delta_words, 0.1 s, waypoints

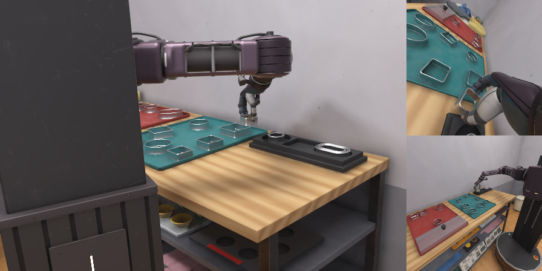R 123 329 1270, 0 100 0, -36 0 93, 40, tips 13 13 104, 20 66 105, 6 66 105, -8 34 48, -18 34 43. Base. Camera 428, -2 29 96, 100 5 0

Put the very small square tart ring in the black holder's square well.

R right 13 near 9 cw 6 close 14t501513498i499493499m500493498r500500500l501499501 B500500500
